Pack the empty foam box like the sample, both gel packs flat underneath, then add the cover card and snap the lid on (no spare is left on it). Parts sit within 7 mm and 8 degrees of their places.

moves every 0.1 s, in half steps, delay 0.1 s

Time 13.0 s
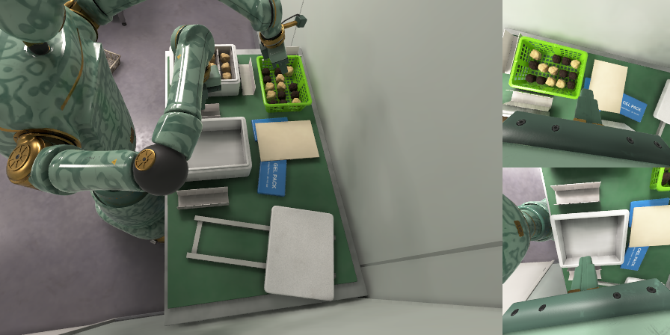C565 R475662373500600500596500529000e467611301 L539662415542591505512500401000e454615449

hold
R500506500e502506501 L500508500e504518506
R500520500e504516500 L500522500e511544514
R502538501e509530500 L502540501e516562518
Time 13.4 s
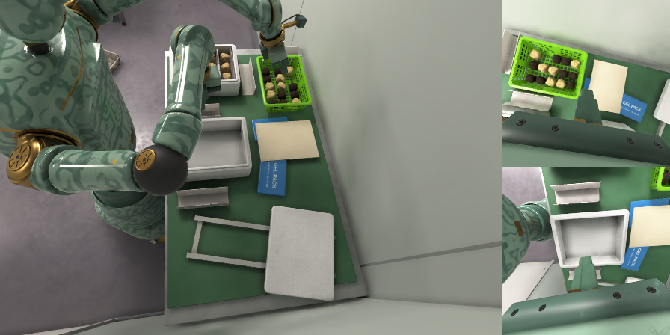C565 R475663373500600500596500529000e467611301 L539663415542591505512500401000e454616450

R502548501e512538498 L504550502499500502500e516566518
R500548500499500502500e513542499 L500548500e514562517
R498538499e511536500 L500538500e513550516
R500536500e512536498 L498534499e513548514
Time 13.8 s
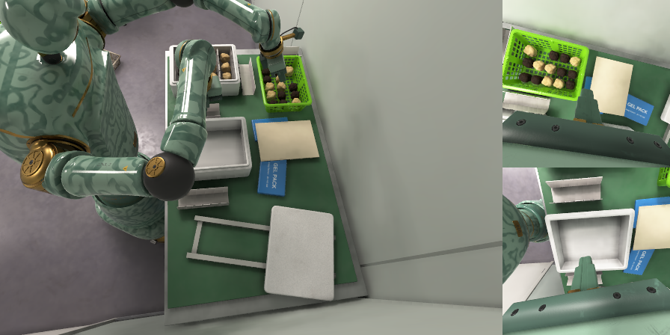C565 R476672373499600499596501529000e470619301 L540672415541591505512500401000e458630454

R498542499e514542497 L497540501e514554517
R500542500e516544498 L499544502e514556517
R499534502e513538499 L500536500e512548512
R497528501e511530500 L498526499e511538509
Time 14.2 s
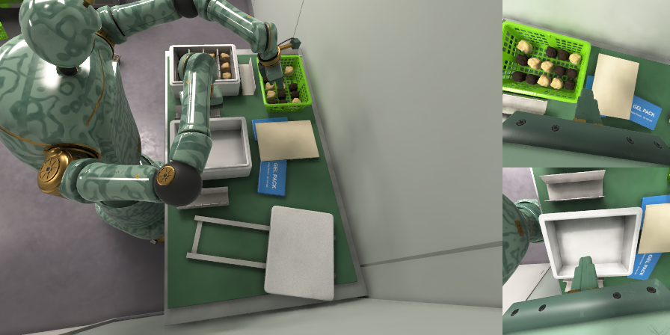C565 R476681373499600499596502529000e473628301 L540681415541591505512500401000e461641457

R496530498e512530498 L496528498e510536511
R496532498e512534498 L498530499e511540514
R498530499501500498500e512534498 L497528501501500498500e513542514
R498520499e509526500 L497518501e512538512
